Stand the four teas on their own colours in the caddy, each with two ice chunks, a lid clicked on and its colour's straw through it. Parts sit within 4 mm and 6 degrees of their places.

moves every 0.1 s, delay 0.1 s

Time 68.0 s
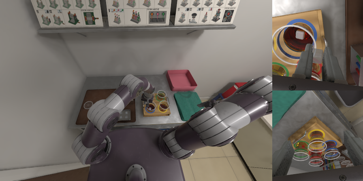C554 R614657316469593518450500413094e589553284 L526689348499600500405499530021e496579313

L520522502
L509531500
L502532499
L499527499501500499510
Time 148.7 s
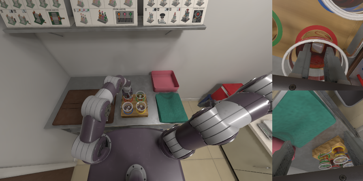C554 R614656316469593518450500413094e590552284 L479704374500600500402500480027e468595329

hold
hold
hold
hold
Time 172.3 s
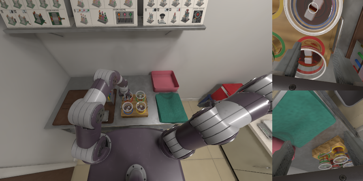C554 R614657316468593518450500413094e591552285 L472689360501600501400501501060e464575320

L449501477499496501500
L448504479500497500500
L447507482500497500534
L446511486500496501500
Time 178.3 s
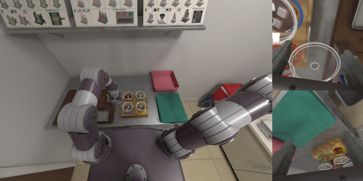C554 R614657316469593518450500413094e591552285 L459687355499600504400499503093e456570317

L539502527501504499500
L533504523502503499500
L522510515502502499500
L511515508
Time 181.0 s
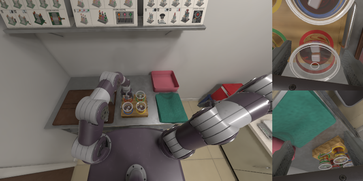C554 R614657316469593518450500413094e591552285 L479695369500600502401500510094e468584325

L499502496
L499503495
L499502495
L498501493
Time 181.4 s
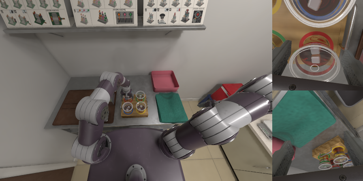C554 R614657316469593518450500413094e591552285 L479696368500600502401500510094e468584325

L498500492
hold
hold
L499499499
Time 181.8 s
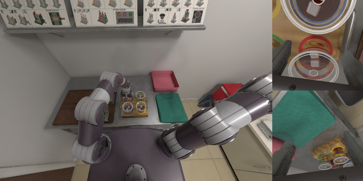C554 R614657316469593518450500413094e591552285 L479697365500600502401500510094e468583325

hold
L499497499
L499490499
L499483501
L500485509
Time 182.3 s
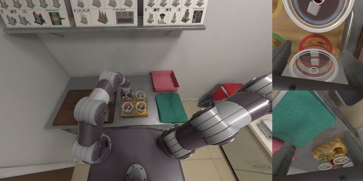C554 R614657316469593518450500413094e591552285 L479694365500600502401500510094e468582324

L501492518499500500466
L501499522
L501503521499500500500
L500508513
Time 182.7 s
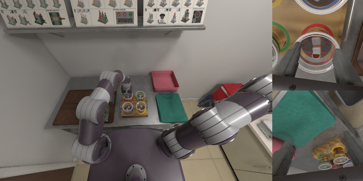C554 R614657316469593518450500413094e590552285 L479692373500600500401500510060e468583326

L499511504
L499512499
L499513498
L499514498
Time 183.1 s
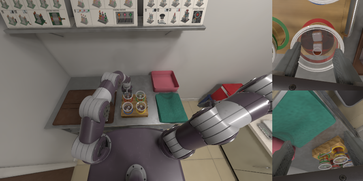C554 R614657316469593518450500413094e591552286 L480694377500600500401500510060e468588329

hold
hold
L499502498
L498490498
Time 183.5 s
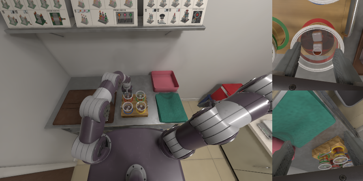C554 R614657316469593518450500413094e591552286 L480694377500600500401500510060e468588330

L491480498500498500500
L481473496500496500500
L467475492500495500500
L457479491500493500500
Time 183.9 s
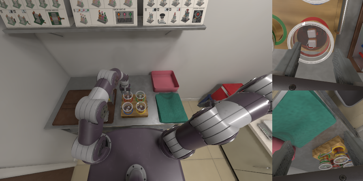C554 R614656316469593518450500413094e590552284 L474686375500600500400500507060e465582326

L452483492500492500500
L450486492500492500478
L449488492499491500500
L450489492499491501500
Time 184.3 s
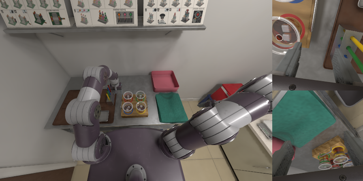C554 R614656316469593518450500413094e591552285 L455680372501600501400501495042e454573323

L450491491500492501500
L452493491500492501500
L461495493500493500500
L471497495500495500500
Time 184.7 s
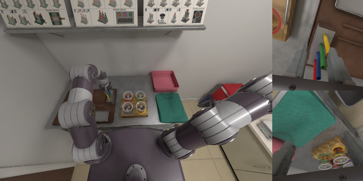C554 R614656316468593518450500413094e591552285 L435676369500600500401500483038e443570321

L485499497
hold
L499499499
hold
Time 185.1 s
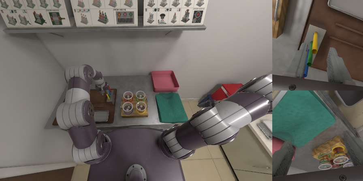C554 R614656316469593518450500413094e591552285 L430676368501600500402501480038e439570320

L499501499
L500510502
L502521506
L502529506
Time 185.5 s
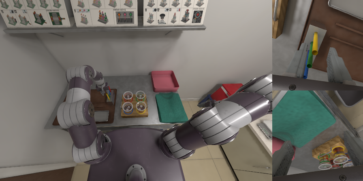C554 R614656316469593518450500413094e591552285 L430679370500600500402500480038e439571321

L501533503
L500530500
L499524499
L499513499
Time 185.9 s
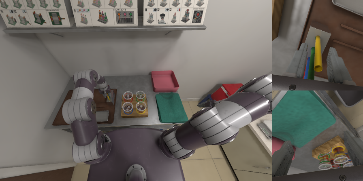C554 R614657316469593518450500413094e591552284 L430692371500600499402500480038e438581326

hold
hold
L500499498500500500472
hold
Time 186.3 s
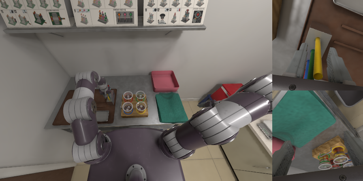C554 R614656316469593518450500413094e591552285 L430694371500600500402500480033e438584327

L499500499
hold
hold
hold
